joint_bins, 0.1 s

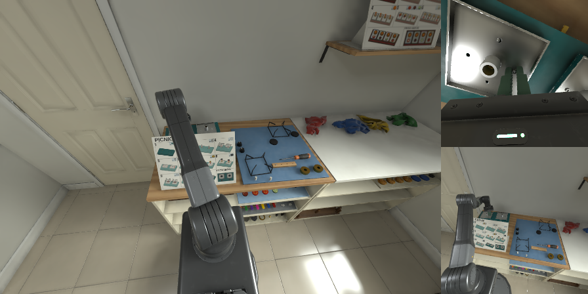R joints -18 73 37 0 69 166, 764 162 72, 0 0 -100, 53 -85 0, 7. Torso joints 536. Base. Head -6 46. Camera -86 -7 759, 69 -8 -72, -11 -99 0

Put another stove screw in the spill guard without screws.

128 128 128 128 128 128 0 128 128 128 128 128 128
